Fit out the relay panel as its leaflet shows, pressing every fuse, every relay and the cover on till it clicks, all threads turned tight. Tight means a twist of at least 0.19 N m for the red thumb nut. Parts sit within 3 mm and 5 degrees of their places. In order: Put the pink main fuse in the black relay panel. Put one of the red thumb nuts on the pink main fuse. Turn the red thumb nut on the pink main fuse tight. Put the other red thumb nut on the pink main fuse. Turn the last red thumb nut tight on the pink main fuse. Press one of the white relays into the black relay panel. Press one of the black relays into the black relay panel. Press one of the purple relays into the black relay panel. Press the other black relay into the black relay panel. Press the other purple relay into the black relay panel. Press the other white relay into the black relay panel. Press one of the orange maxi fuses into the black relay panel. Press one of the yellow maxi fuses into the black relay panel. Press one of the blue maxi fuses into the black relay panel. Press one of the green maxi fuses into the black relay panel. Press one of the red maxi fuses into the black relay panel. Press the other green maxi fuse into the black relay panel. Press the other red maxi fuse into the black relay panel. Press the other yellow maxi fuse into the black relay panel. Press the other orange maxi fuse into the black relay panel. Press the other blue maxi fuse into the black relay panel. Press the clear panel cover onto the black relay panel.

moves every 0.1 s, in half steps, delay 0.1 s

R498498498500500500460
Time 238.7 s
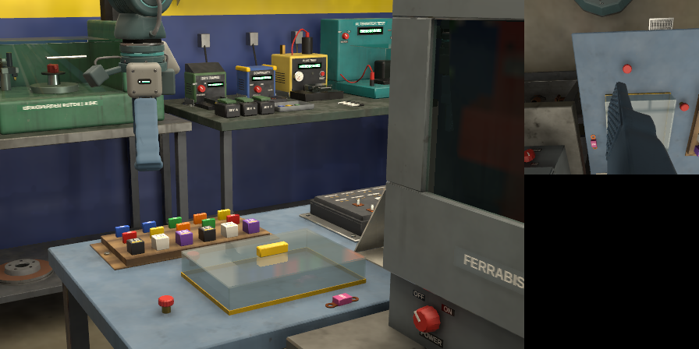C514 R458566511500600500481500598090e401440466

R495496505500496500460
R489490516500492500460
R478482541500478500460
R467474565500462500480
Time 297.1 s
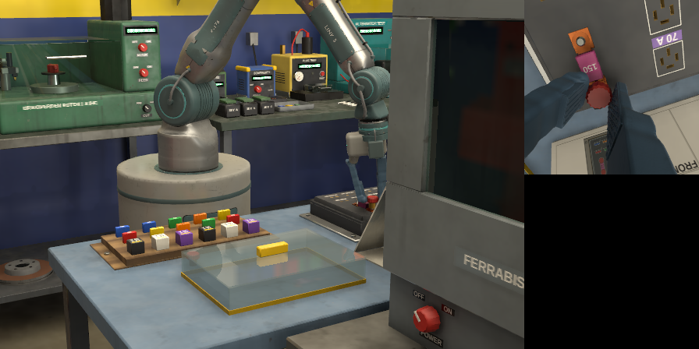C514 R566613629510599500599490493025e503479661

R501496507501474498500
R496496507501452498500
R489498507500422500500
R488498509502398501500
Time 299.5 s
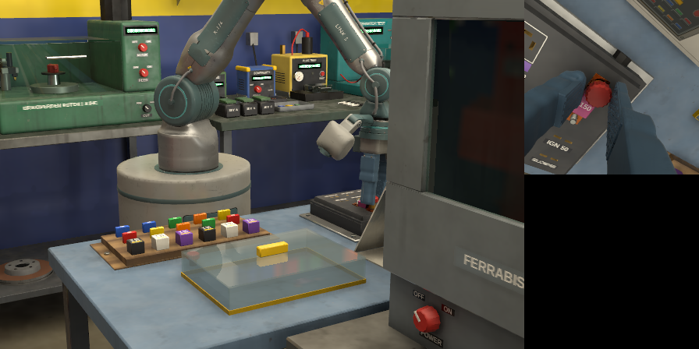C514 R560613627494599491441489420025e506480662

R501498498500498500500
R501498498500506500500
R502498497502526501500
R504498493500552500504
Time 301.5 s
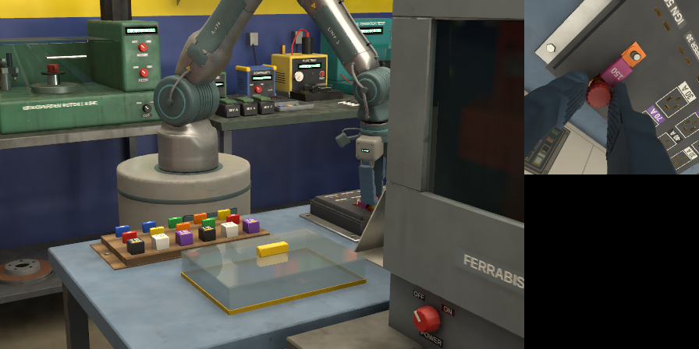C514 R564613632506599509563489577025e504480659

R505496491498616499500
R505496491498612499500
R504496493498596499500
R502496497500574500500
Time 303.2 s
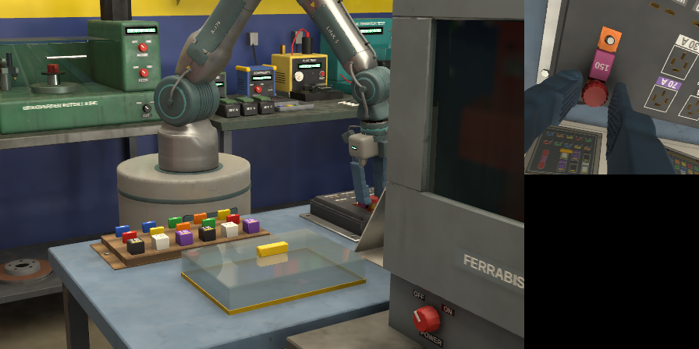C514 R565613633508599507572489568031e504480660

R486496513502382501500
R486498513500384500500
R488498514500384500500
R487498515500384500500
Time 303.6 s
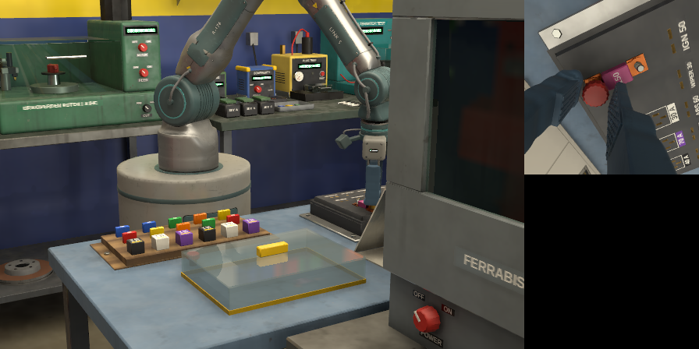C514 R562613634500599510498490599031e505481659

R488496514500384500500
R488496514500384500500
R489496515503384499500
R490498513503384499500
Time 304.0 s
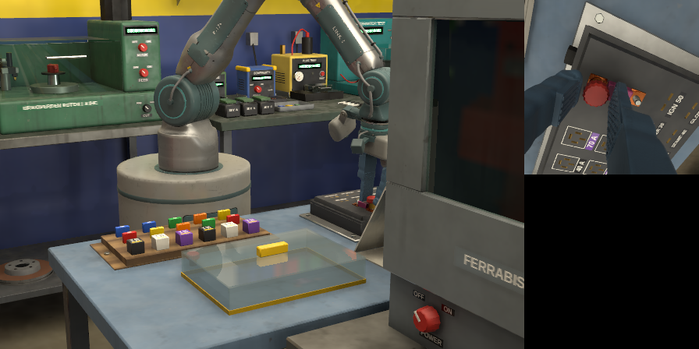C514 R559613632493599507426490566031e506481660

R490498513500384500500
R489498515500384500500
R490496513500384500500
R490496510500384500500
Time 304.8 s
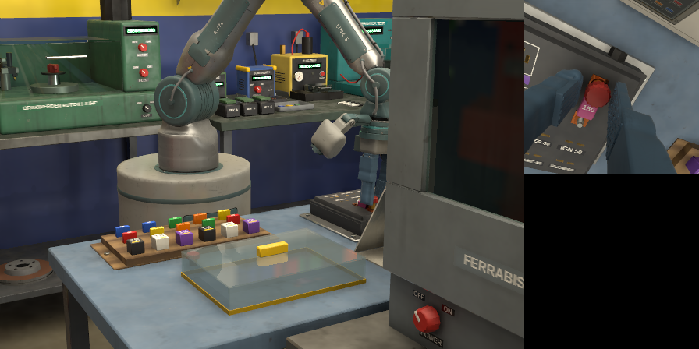C514 R560613627493599492433489427031e506481662

R501496498500486500500
hold
R502496497502506501500
R503496495502526501492
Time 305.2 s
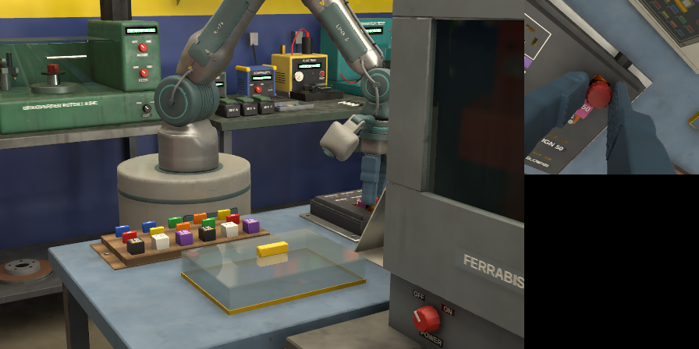C514 R560613627493599491442489419025e506481662

R505496491500552500500
R507496488500582500500
R508496486500604500500
R509496484500614500500
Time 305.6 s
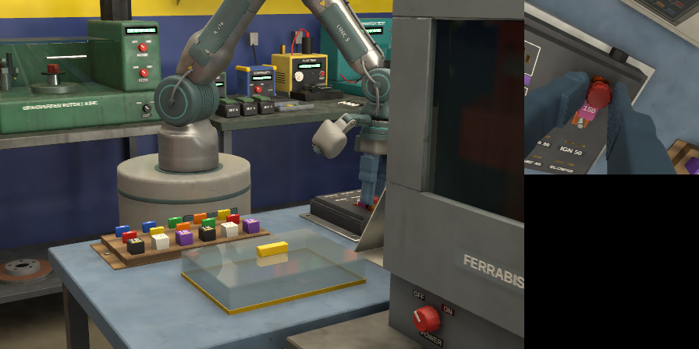C514 R559613628491599494414489451025e506481661

R509496484500616500500
R509496484500616500500
R508496486498616499500
R508496486498616499500
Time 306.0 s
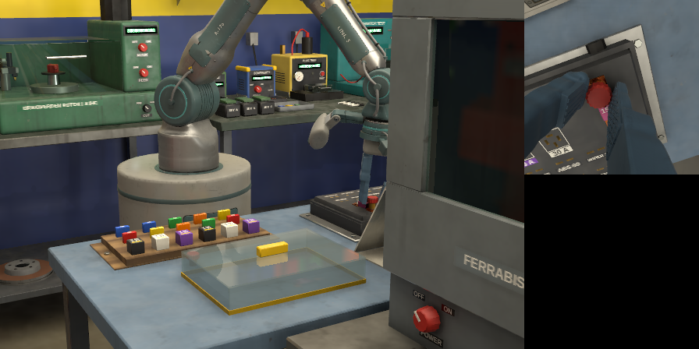C514 R559614630489599502405489530025e507482660

R510496487498616499500
R510496487500616500500
R509496489500616500500
R509496489500616500500
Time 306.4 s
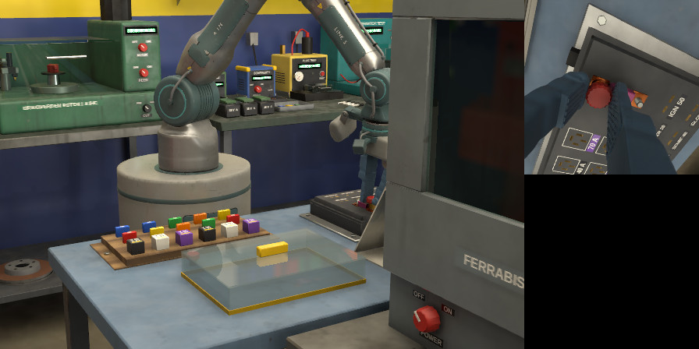C514 R561614632494599509458489590025e506482659

R509496489498616499500
R509496489498616499500
R506496490498616499500
R506496490498616499500
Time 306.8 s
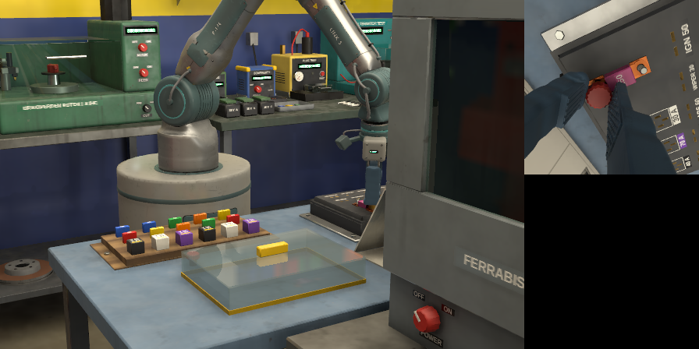C514 R563614633503599510537489592025e504481659

R506494490497616501500
R506494490499616502500
R504494489498614499500
R505494491498596499500
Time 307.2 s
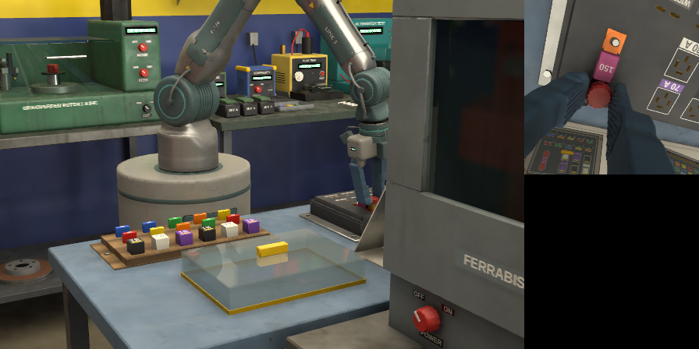C514 R565614631509599505593490536025e503480660

R503494495498572499500
R501494498498540499500
R500494500500516500500
hold
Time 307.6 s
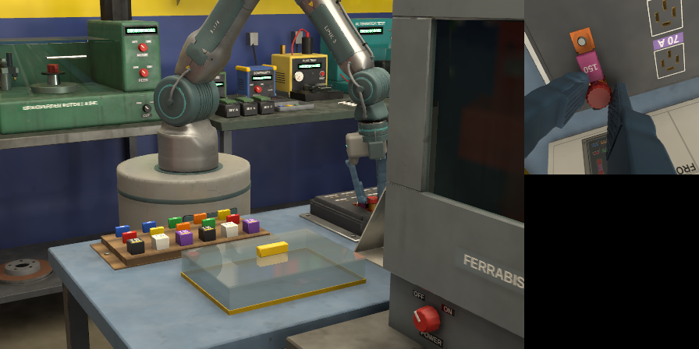C514 R566614629510599500599490493025e503479661

hold
R499496502499496497510
R500496504501492498506
R499496506500472500500
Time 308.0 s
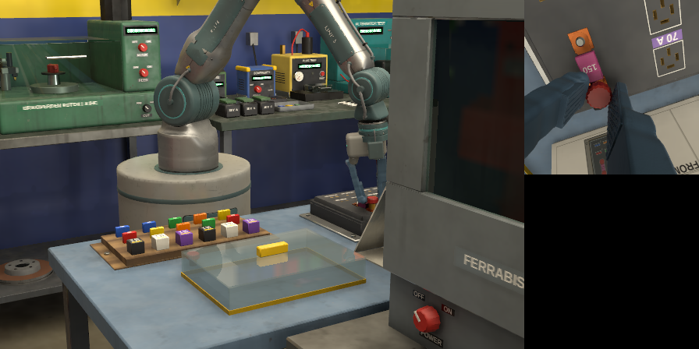C514 R566614629511599499599489493024e503479661

R498496508500450500500
R492498507500420500500
R488498509501398498500
R487498511501384498500
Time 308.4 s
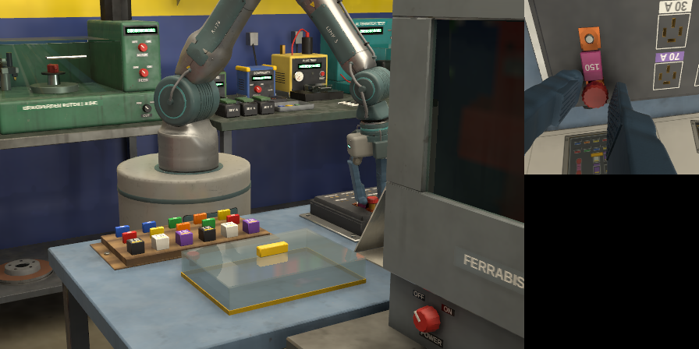C514 R566614631509599504593490534031e504480660

R486496513503382499500
R484496512502384501500
R484498512500384500500
R486498513500384500500
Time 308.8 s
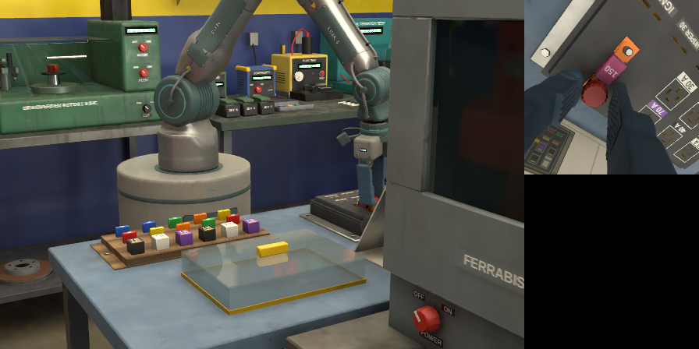C514 R564613633504599510538490592031e504481659

R488498514501384498500
R488496514501384498500
R487496515502384501500
R488496514502384501500
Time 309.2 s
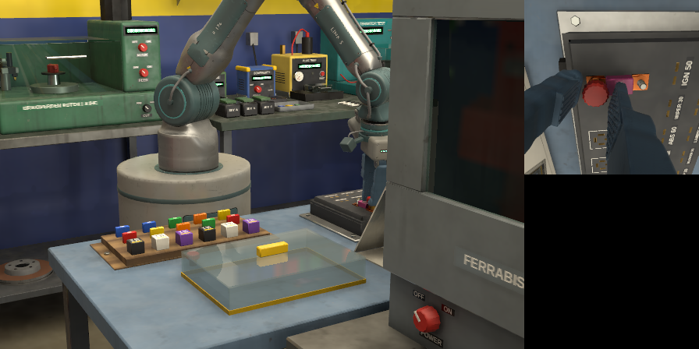C514 R561613633496599510459489590031e506481659

R490498513500384500500
R489498512500384500500
R489498515500384500500
R490496513500384500500
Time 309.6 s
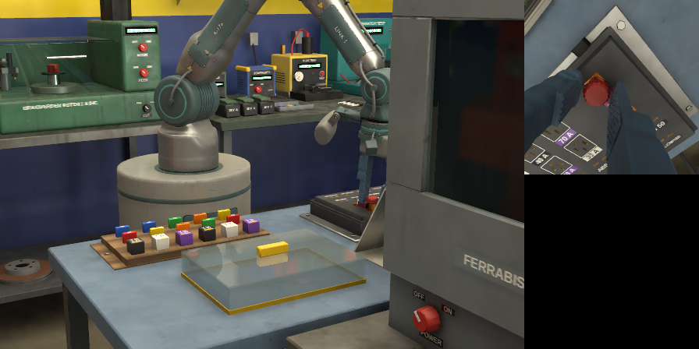C514 R558613631490599503406489531031e506481660

R490496513500384500500
R491496511502384501500
R491498511502386501500
R493498508502404501500
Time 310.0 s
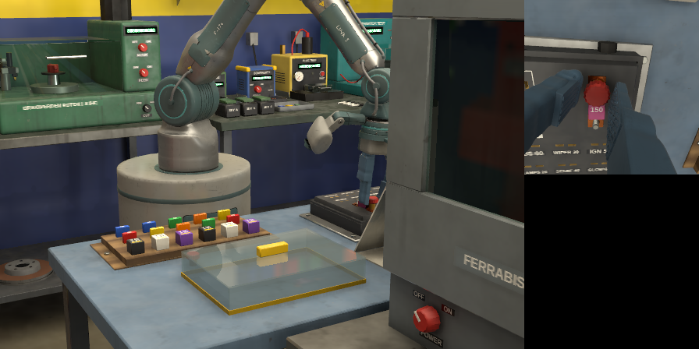C514 R559613628490599495413489452031e506481661

R494498506500428500488
R496498502500460500500
hold
hold
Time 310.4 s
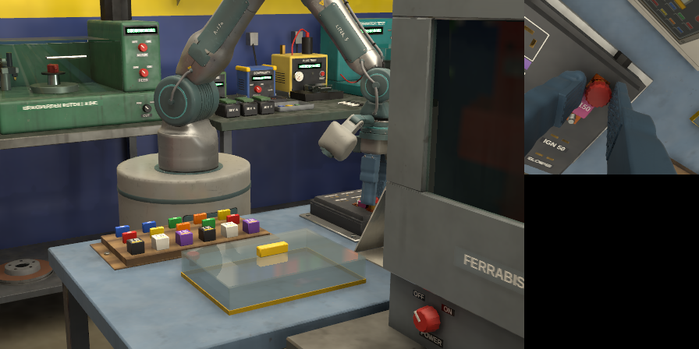C514 R560613627493599491442489419025e506481662

R504496498502506501500
R505496496501526503500
R507496492499552502500
R507496488500582500500
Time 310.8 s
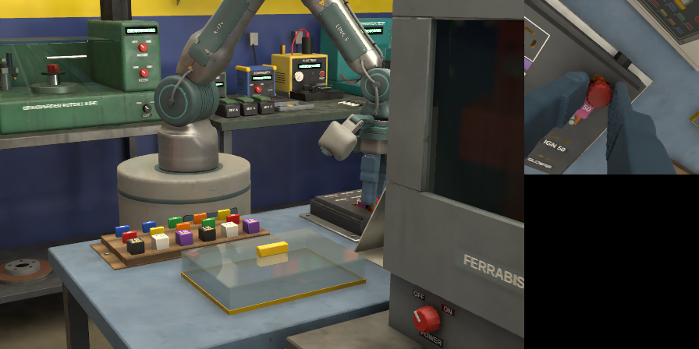C514 R560613627493599492433489427025e506481662

R508496486500604500500
R509496484500616500500
R509496484500616500500
R508496486500616500500
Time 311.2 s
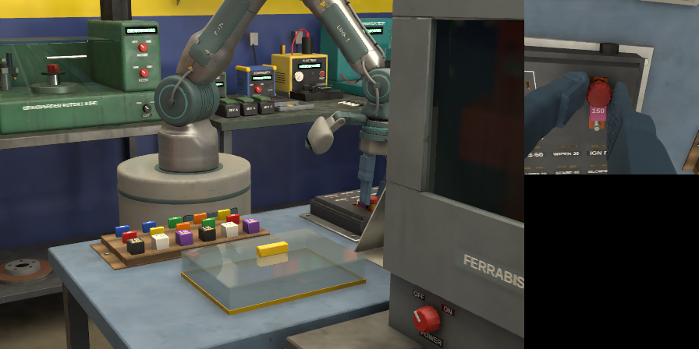C514 R559613629490599498401489490025e506481661

R510496487498616499500
R510496487498616499500
R510496487498616499500
R509496489500616500500
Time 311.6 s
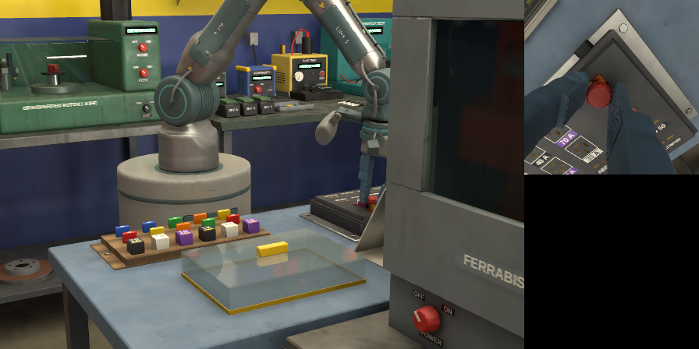C514 R560614632492599506425490565025e506482659

R509496489500616500500
R509496489500616500500
R509496489498616499500
R508496491498616499500
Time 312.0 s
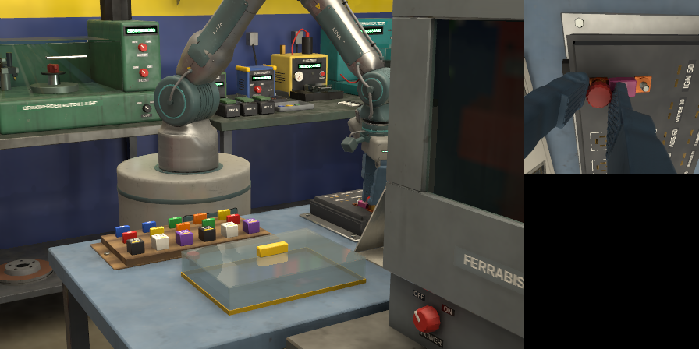C514 R562614633499599510497490599025e505481659

R506496490498618499500
R506496490500618500500
R506496490500616500500
R503496490498616499500
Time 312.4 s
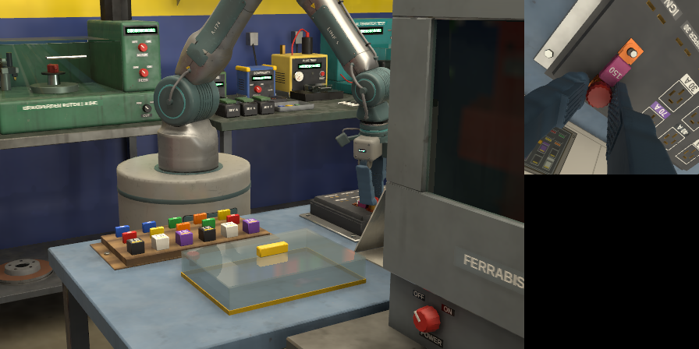C514 R565614632507599508571489570025e504480659

R503496490498612499500
R502496492498596499500
R503496495498574499500
R501496498498542499500
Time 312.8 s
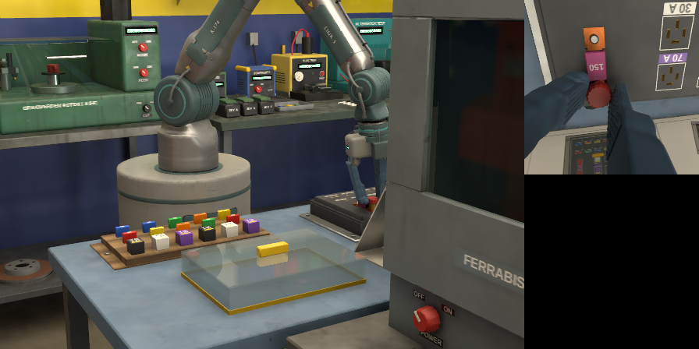C514 R566614630511599501599489505025e503479661

hold
R499496502500502500500
hold
hold
R498498499
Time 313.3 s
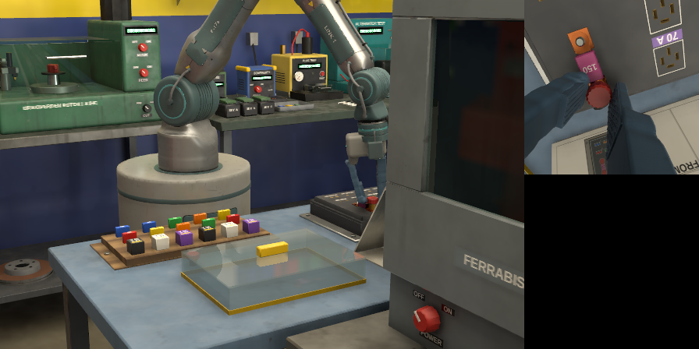C514 R566614629511599499599489492025e503479661

hold
hold
hold
R498498499500500500500
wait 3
R499496502500498500510
R498496503500490500506
R499496506500472500500
R496498507500450500500
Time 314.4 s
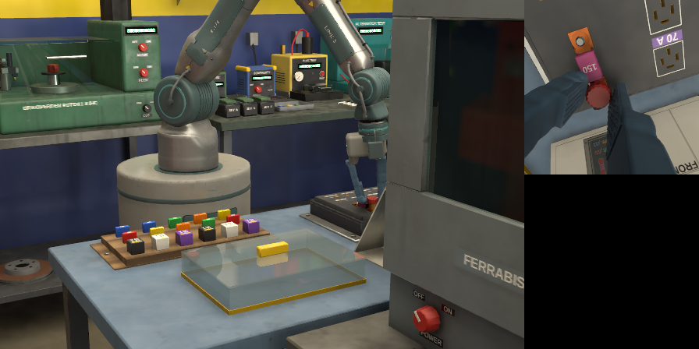C514 R566614630511599500599489497031e503479661

R491498508500422500500
R485498510500398500500
R484496512503386499500
R485496510503382499500
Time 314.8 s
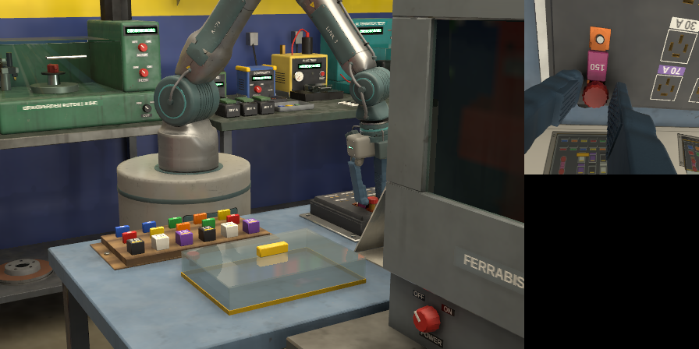C514 R566614632509599505584490553031e504480660

R485498510503384499500
R486498513500384500500
R488498514500384500500
R488496514500382500500
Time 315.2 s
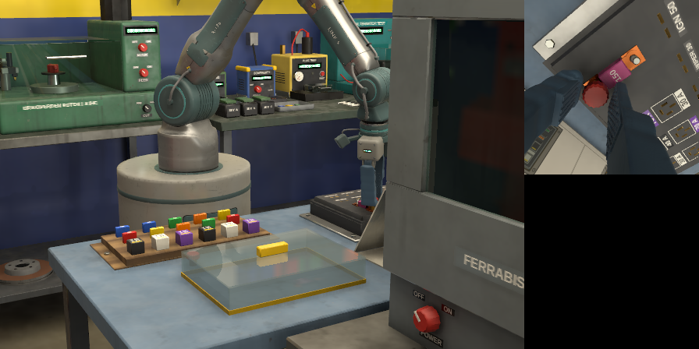C514 R563614634502599510519490598031e505481659

R487498515500384500500
R487498515501384498500
R488498514503384499500
R488498514502384501500
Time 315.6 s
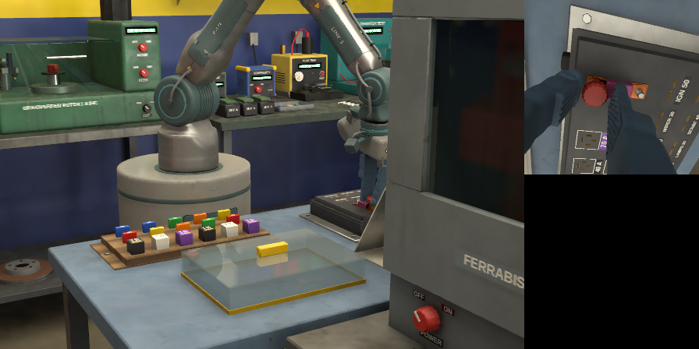C514 R560614633494599509441489580031e506482659

R490498513500384500500
R492496514500384500500
R490496513500384500500
R490496513500384500500
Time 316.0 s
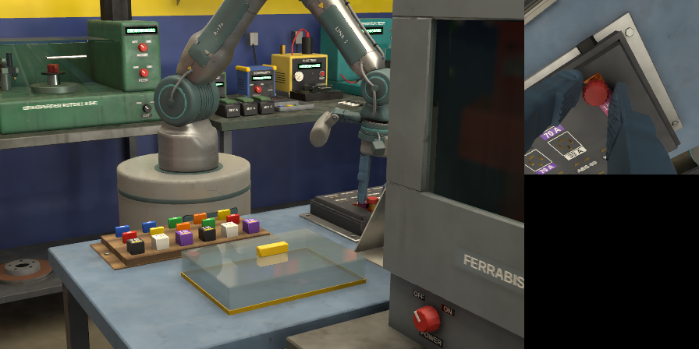C514 R558614630489599501401489511031e506481660

R489498512500384500500
R490498510501388503500
R493498508502404501500
R497496505502428501483
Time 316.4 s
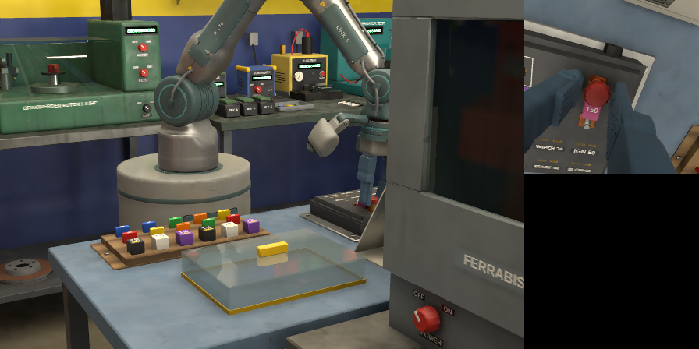C514 R559614627492599493423490437031e506481662

R496496502500460500500
hold
R503496499502498501500
hold
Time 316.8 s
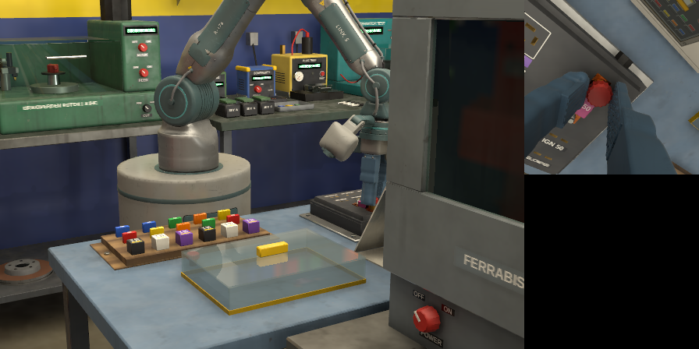C514 R560614627493599491442489419024e506481662

hold
R504496498500524500500
R506496494500548500500
R505496491500572500500
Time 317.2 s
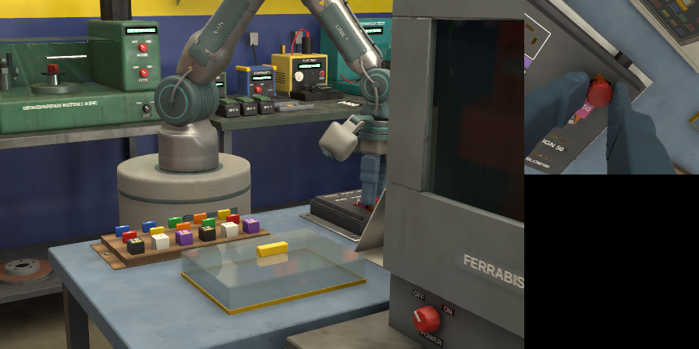C514 R560614627493599491435489425024e506481662

R506496490500586500500
R507496488500596500500
R509496489500598500500
R509496489500600500500
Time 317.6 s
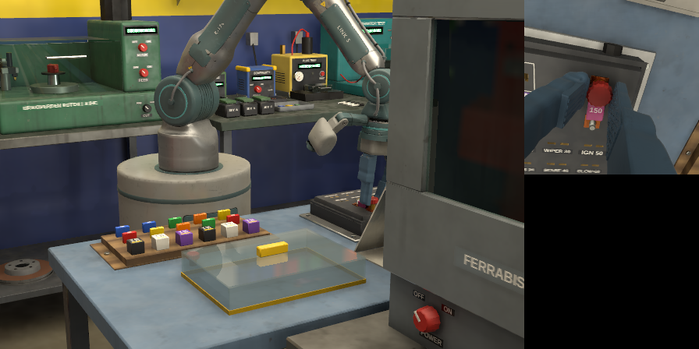C514 R559614629489599497404489475024e507481661

R509496489500598500500
R508496491500598500500
R509496492500598500500
R509496492500598500500
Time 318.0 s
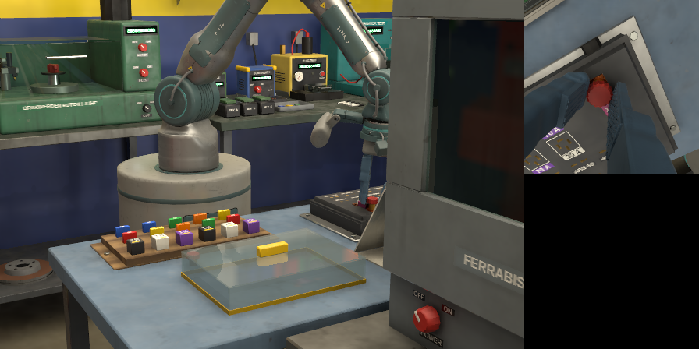C514 R559614631490599504410489542024e507482660

R509496492500598500500
R508496493500598500500
R508496493500596500500
R501498503500496500500
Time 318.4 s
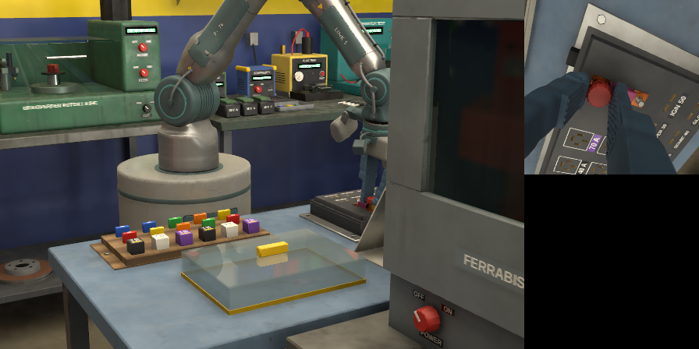C514 R561614633495599509455489589025e506482659

hold
R499498506
hold
hold
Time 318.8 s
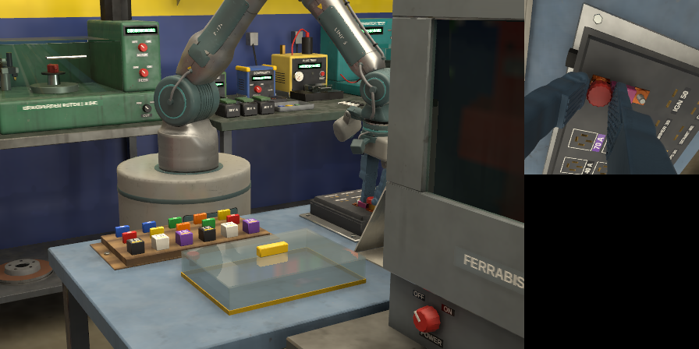C514 R561614632494599509447489584024e506482659

R502498504498516499500
R503498502498534499500
R503498502497544501500
R503498502500542500500
